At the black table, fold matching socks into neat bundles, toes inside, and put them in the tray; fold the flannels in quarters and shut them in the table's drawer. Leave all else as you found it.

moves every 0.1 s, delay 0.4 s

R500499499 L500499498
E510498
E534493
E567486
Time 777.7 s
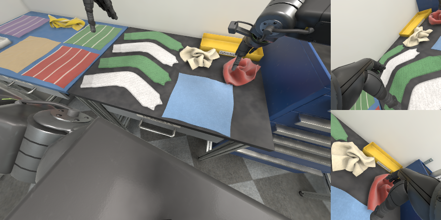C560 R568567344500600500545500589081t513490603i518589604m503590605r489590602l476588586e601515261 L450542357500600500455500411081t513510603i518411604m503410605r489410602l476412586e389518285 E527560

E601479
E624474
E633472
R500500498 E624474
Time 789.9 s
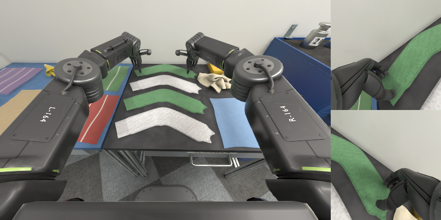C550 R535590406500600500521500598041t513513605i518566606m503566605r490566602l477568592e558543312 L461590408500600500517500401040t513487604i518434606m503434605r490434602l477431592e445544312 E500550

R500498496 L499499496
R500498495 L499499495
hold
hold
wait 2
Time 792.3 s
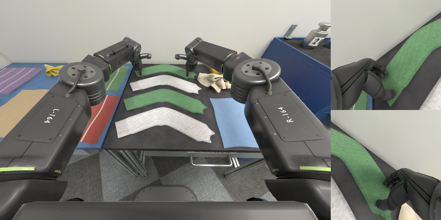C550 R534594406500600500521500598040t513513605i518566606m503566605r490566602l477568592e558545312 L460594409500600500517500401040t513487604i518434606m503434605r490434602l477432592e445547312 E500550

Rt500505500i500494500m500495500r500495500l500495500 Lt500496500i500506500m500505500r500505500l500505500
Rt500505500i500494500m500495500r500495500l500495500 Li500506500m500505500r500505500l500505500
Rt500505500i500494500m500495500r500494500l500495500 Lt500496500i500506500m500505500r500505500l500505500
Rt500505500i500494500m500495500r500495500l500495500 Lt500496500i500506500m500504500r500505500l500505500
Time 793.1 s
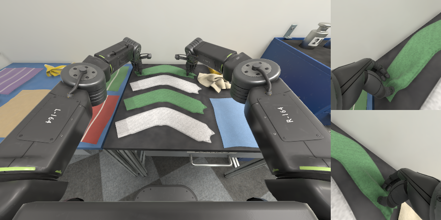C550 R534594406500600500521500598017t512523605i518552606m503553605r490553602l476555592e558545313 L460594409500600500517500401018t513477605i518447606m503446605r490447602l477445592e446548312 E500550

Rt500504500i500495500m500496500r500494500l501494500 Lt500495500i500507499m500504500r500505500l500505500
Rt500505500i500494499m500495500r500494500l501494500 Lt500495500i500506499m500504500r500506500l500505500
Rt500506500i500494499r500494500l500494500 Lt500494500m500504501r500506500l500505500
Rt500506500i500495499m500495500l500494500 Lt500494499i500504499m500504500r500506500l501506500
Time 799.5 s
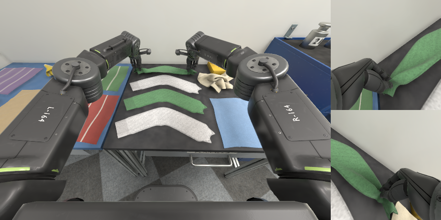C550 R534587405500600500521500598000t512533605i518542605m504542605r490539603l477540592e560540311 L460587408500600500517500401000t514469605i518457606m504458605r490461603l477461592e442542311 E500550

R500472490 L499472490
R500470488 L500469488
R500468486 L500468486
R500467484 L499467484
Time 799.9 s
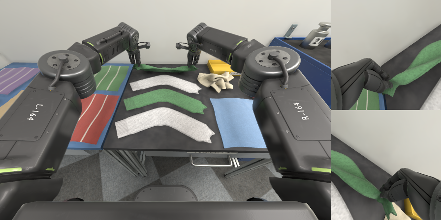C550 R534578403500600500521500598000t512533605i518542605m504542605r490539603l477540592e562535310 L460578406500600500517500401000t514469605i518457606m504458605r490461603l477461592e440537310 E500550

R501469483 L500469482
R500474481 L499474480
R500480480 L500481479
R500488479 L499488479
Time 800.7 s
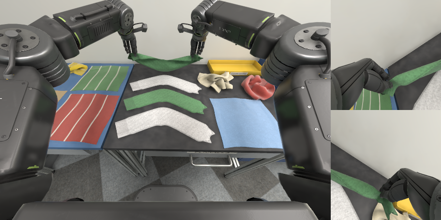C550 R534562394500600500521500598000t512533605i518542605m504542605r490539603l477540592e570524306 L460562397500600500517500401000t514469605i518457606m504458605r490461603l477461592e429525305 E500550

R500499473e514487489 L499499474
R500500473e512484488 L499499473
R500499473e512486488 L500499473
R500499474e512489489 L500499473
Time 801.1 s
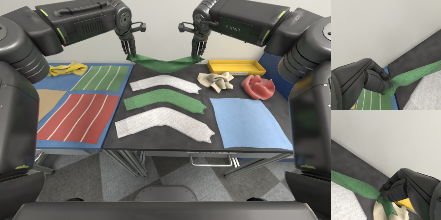C550 R534561387500600501521500598000t512533605i518542605m504542605r490539603l477540592e577521303 L460561390500600500517500401000t514469605i518457606m504458605r490461603l477461592e422521301 E500550

R500499474 L500500474
R500500475 L500500475
R500500476 L500500476
R499499477 L500499478
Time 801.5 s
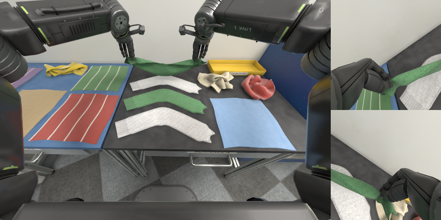C550 R534561378500600501521499598000t512533605i518542605m504542605r490539603l477540592e582516298 L460561380500600500517500401000t514469605i518457606m504458605r490461603l477461592e416518297 E500550

R500499480e506492492 L499499480
R500499486 L500499485
hold
hold
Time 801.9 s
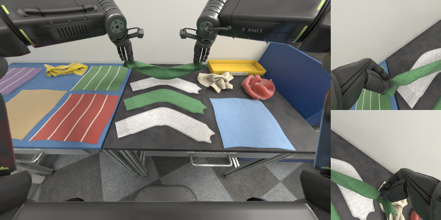C550 R534561370500600500521500598000t512533605i518542605m504542605r490539603l477540592e586514295 L460561373500600500517500401000t514469605i518457606m504458605r490461603l477461592e411517294 E500550

hold
hold
R500499498
hold
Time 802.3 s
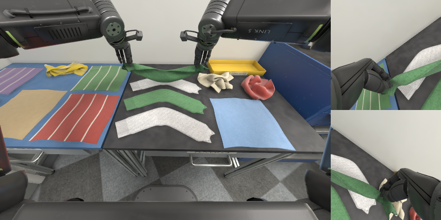C550 R534561367500600500521500598000t512533605i518542605m504542605r490539603l477540592e587513293 L460561370500600500517500401000t514469605i518457606m504458605r490461603l477461592e409517292 E500550

hold
L500499501
hold
hold
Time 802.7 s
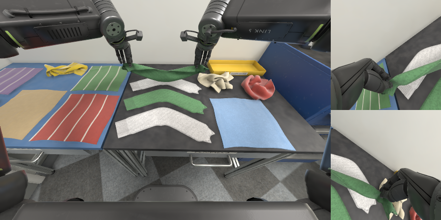C550 R534561367500600500521500598000t512533605i518542605m504542605r490539603l477540592e587513293 L460561369500600500517500401000t514469605i518457606m504458605r490461603l477461592e409517292 E500550

hold
hold
R500504501 L500504501
R500508503 L500508503
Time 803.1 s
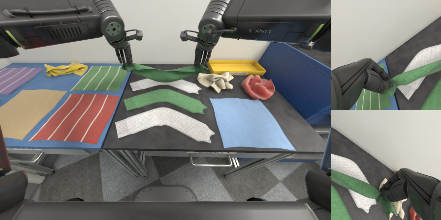C550 R534561367500600500521500598000t512533605i518542605m504542605r490539603l477540592e587513293 L460561370500600500517500401000t514469605i518457606m504458605r490461603l477461592e410517292 E500550

R500512504 L500512504
R500513504 L500514504
R500514503 L500514503
R500514502 L500514502e503504504
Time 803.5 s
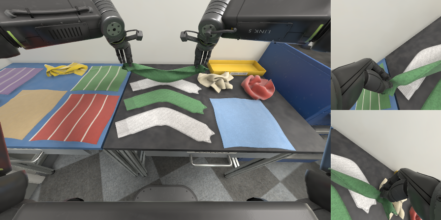C550 R534562368500600500521500598000t512533605i518542605m504542605r490539603l477540592e587513294 L460563371500600500517500401000t514469605i518457606m504458605r490461603l477461592e410517293 E500550

R500515501 L500515501
R500515500 L500515500
R500514498 L500514498
R500513495 L500513495
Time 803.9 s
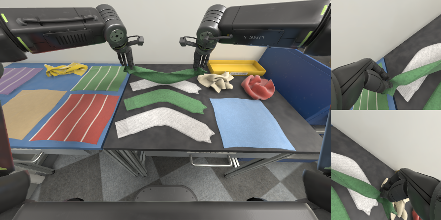C550 R534567369500600500521500598000t512533605i518542605m504542605r490539603l477540592e587515295 L460567372500600500517500401000t514469605i518457606m504458605r490461603l477461592e410519294 E500550

R500513490 L500512490
R500512485 L500512485
R500511480 L500511480
R500511477 L500511477
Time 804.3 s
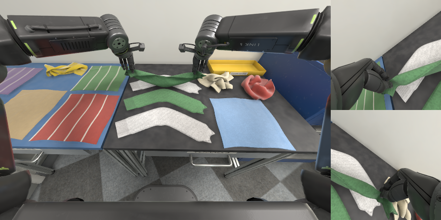C550 R534572368500600500521500598000t512533605i518542605m504542605r490539603l477540592e587517296 L460572371500600500517500401000t514469605i518457606m504458605r490461603l477461592e410520294 E500550

R500511477 L500511476
R500512477 L500511477e492500494
R500512478e505499496 L499512479
R500512479 L499512479
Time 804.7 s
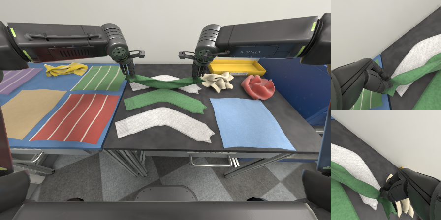C550 R534575363500600500521500598000t512533605i518542605m504542605r490539603l477540592e590517295 L460576367500600500517500401000t514469605i518457606m504458605r490461603l477461592e407521293 E500550

R500511480 L500512480
R500511480 L500511480
R500512480 L500511481
R500511481 L500511481
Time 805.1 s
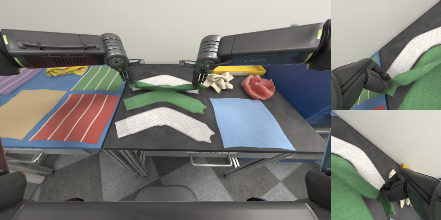C550 R534579357500600500521500598000t512533605i518542605m504542605r490539603l477540592e592517293 L460580360500600500517500401000t514469605i518457606m504458605r490461603l477461592e404521291 E500550

R500511482 L500511481
R500511483 L500511482
R500511483 L500511483
R500511484 L500511484
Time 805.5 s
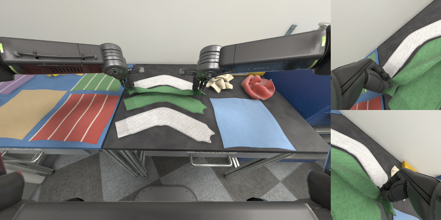C550 R534583350500600500521500598000t512533605i518542605m504542605r490539603l477540592e594518292 L460583354500600500517500401000t514469605i518457606m504458605r490461603l477461592e401523289 E500550

R500511485 L500511485
R500510486 L500510486e498501499
R500510487 L500509487
R500509488 L500509488
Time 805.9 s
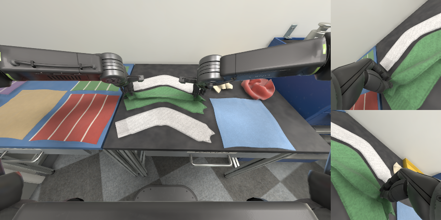C550 R534587345500600500521500598000t512533605i518542605m504542605r490539603l477540592e595519292 L460587348500600500517500401000t514469605i518457606m504458605r490461603l477461592e399524288 E500550

R500508489 L500508489
R500507490 L500507491
R500505493 L500505493
hold
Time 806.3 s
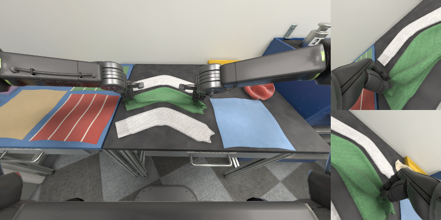C550 R534591341500600500521500598000t512533605i518542605m504542605r490539603l477540592e596520292 L460591344500600500517500401000t514469605i518457606m504458605r490461603l477461592e398525288 E500550

hold
hold
hold
hold
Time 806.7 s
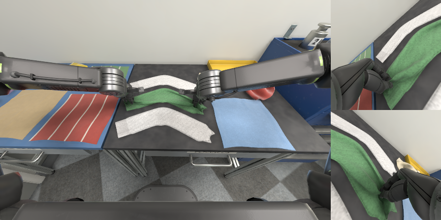C550 R534593339500600500521500598000t512533605i518542605m504542605r490539603l477540592e596521292 L460593342500600500517500401000t514469605i518457606m504458605r490461603l477461592e398526288 E500550

hold
R500500500
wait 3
R500502500 L500502499
R500504499 L500504499
R500505499 L500505499
R500503499
hold
hold
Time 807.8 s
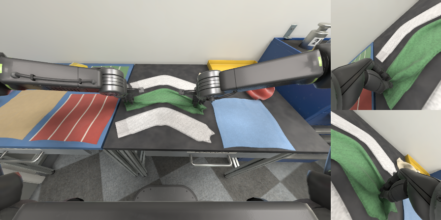C550 R534593339500600500521500598000t512533605i518542605m504542605r490539603l477540592e596521292 L460593342500600500517500401000t514469605i518457606m504458605r490461603l477461592e398526288 E500550

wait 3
Rt506536478i497481490m500491495r500502500l499502500 Lt504464478i497521489m500508495r499498500l499497500
Rt503515493i499498498m500505499r499510501l497509502 Lt501484492i499504497m499495499r499490501l497488502
Rt501487500i500518500m500520500r498523501l498523501 Lt499510499i500483501m499480501r498476501l498478501
Rt501476500i500524500m501521501r498527501l500524500 Lt499520500i499479500m499477501r500475500l501474500
Rt502473500i499524499m502517500r501517499 Lt499525501i499476499m500478500
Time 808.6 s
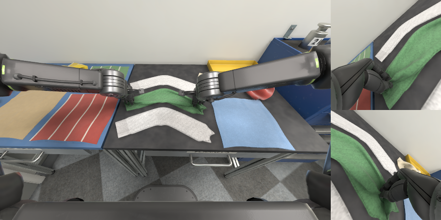C550 R534594339500600500521500598000t512533605i518542605m503542605r490539603l477540592e596522293 L460594342500600500517500401000t514469605i518457606m504458605r489461602l477460592e398526288 E500550

Rt500484500i499520498m502516499r502508498l502509499 Lt500516501i499479498m500483499r502491499
Rt500495500i499514498m502513499r502504499l502505499 Lt500506500i499484497m500488499r501496499l501496499
Rm501510499
Rt500501500r500502500 Lt500499500m500497500
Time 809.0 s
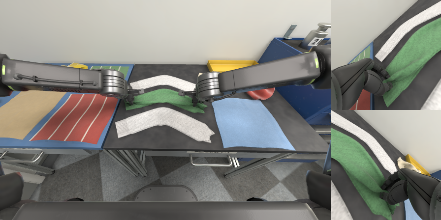C550 R534594339500600500521500598027t512520605i518559606m502560605r488562604l475562593e596522293 L460594342500600500517500401026t513479604i518443606m503440605r488438603l476437593e398526288 E500550

Ri500498500m500502500 Li501504502m500500501
Ri500493502m500500501 Li501507502m500501501
Ri500493502m499498501 Li501508502m500503501
Ri500494501m499497501 Li500506501m500503501
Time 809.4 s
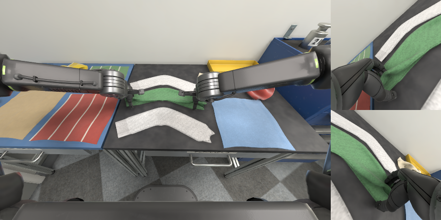C550 R534594339500600500521500598052t513510605i517576604m505574604r490568602l477569592e596522293 L460594342500600500517500401052t513490605i517424603m503426604r489432602l477430592e398526288 E500550

Ri501495500m499496501 Li500504501m500504501
Ri501496500m499496501 Li500503500
Ri501496500m499497501 L500500499i500503500m500503500
Rm499497500
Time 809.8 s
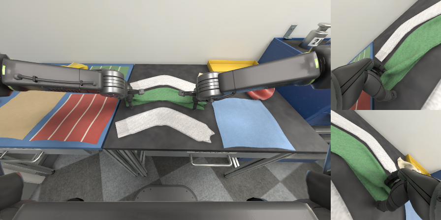C550 R534594339500600500521500598048t513511604i517570605m504572605r490568602l477569592e596522293 L460594342500600500517500401047t513489605i518431605m503429605r489432602l477430592e398526288 E500550

Ri500498500 Lm500502500
hold
Ri499500500 Li501500500
hold
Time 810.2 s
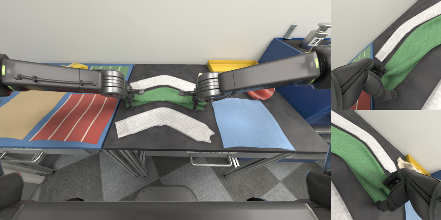C550 R534594339500600500521500598043t513511604i518566605m503567605r490568602l477569592e596522293 L460594342500600500517500401043t513489605i517434605m503433605r489432602l477430592e398526288 E500550

Ri500501500 Li500499500
Rm501499500
hold
Ri500502501m501500501 Li500499500
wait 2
Lm500499500
R500497500 L500497500i500499500
R500490501i500501499 L500490501
R500482502e499491495 L500482502
R500475502m499500499e499487492 L500475502
R500472502 L500472502
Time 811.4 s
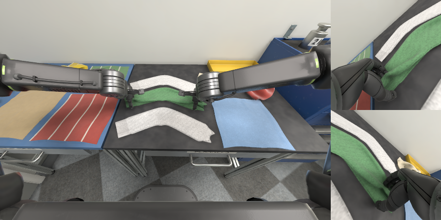C550 R534594339500600500521500598044t513511604i518567606m504567606r490568602l477569592e596522293 L460594342500600500517500401044t513489605i518433605m503432605r489432602l477430592e398526288 E500550

R500473502 L500473502e502487494
R500479502 L500479502
hold
hold
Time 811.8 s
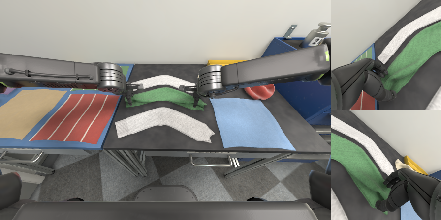C550 R534587340500600500521500598044t513511604i518568605m503567605r490568602l477569592e596518290 L460587343500600500517500401044t513489605i518432605m503432605r489432602l477430592e397523286 E500550

hold
L500499499
hold
hold
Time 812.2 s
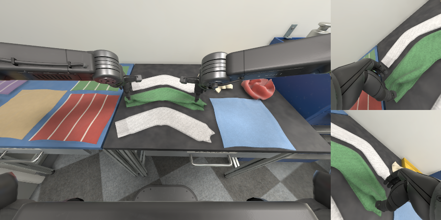C550 R534582341500600500521500598044t513511604i518568605m503567605r490568602l477569592e597516289 L460582343500600500517500401044t513489605i518432605m503432605r489432602l477430592e398521285 E500550

hold
Re499498502 Le501499502
Re499497503 Le501497503
R500500499e498495505 L500500499e501495504
Re498494505 Le501494505
Re498492506 Le502492505
Re498491507 Le502491506
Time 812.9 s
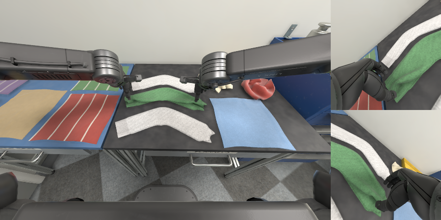C550 R534583341500600500521500598044t513511604i518568605m503567605r490568602l477569592e596516289 L460583343500600500517500401044t513489605i518432605m503432605r489432602l477430592e398521285 E500550

Re497490507 L500500499e502490507
Re497489508 Le502489507
Re497489509 Le503488508
Re496488509 Le503487508
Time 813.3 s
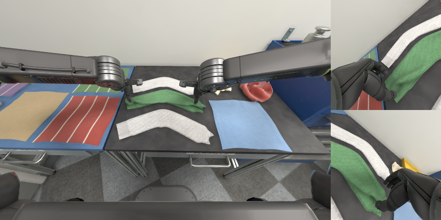C550 R534588341500600500521500598044t513511604i518568605m503567605r490568602l477569592e596519290 L460588343500600500517500401044t513489605i518432605m503432605r489432602l477430592e398524287 E500550

Re496487510 L500500499e503486508
Re495487510 Le504486509
R500500499e495487510 Le504486509
Re495488510 Le504487509
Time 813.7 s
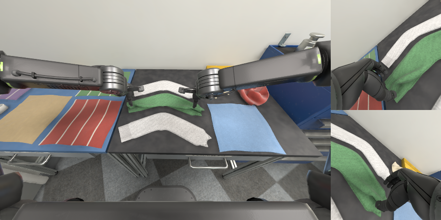C550 R534595341500600500521500598044t513511604i518568605m503567605r490568602l477569592e595521293 L460595343500600500517500401044t513489605i518432605m503432605r489432602l477430592e398526289 E500550

Re495488510 Le504487509
Re495488510 Le504487509
Re495488510 Le505487509
Re494488510 Le505487509
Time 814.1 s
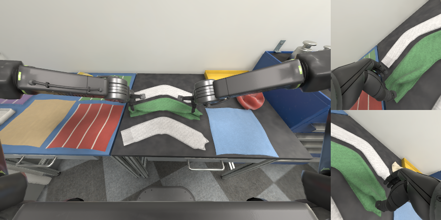C550 R534605341500600500521500598044t513511604i518568605m503567605r490568602l477569592e594527296 L460605343500600500517500401044t513489605i518432605m503432605r489432602l477430592e399531291 E500550

Re494489509 Le506487509
Re494489509 Le506487508
Re494490508 Le506488508
Re495491507 Le505490507
